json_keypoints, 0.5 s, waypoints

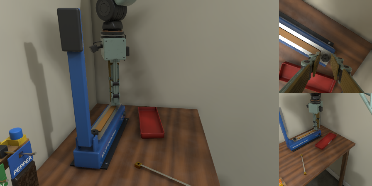R 907 -350 101, 0 0 -100, 39 -92 0, 36. Camera 692 451 400, 13 -94 -32, -99 -14 1
{"arm": {"points": [906.8, -349.8, 220.7, 896.2, -323.8, 100.7, 917.8, -375.5, 100.7]}}

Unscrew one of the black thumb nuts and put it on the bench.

{"arm": {"points": [905.6, -350.0, 220.7, 900.2, -335.9, 100.7, 911.8, -363.6, 100.7]}}
